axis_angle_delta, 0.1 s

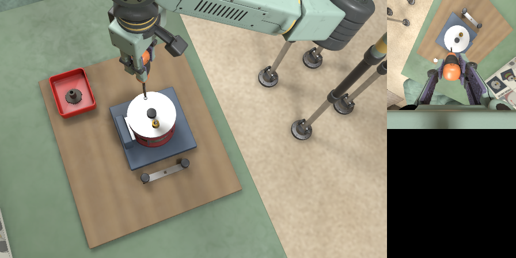R 814 39 1078, 0 -1 -100, 87 49 -1, 31. Base. Camera 941 377 1752, -21 -25 -95, -88 48 7

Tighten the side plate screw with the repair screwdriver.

position: -0.3 -0.1 0.1; rotation: 0.00 0.00 1.00 30.0; gripper: 0.0
base: 0.0 0.0 0.0
